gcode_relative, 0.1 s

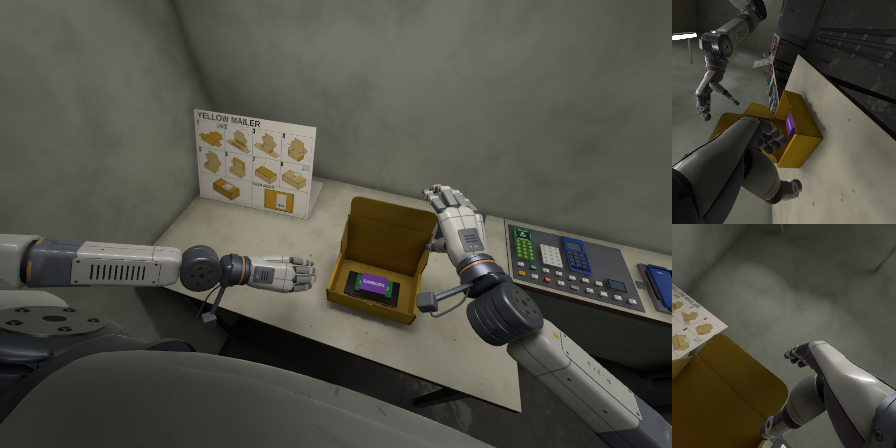R 504 -57 1142, 68 33 -65, 59 28 76, 96, tips 15 -12 123, 21 106 124, 4 107 125, -13 106 122, -28 104 102. L 364 206 977, 56 -16 -81, 0 98 -19, 56, tips 15 -11 124, 21 -82 125, 4 -82 125, -12 -82 122, -28 -84 109. Head 18 52. Camera 121 23 1564, 58 19 -79, 31 -95 0

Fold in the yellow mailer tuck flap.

T1 G91 G1 X0.5 Y2.8 Z-0.6
T2 G91 G1 X-0.9 Y-0.8 Z-2.1 A0.6 B-1.2 C-0.4 S55.4
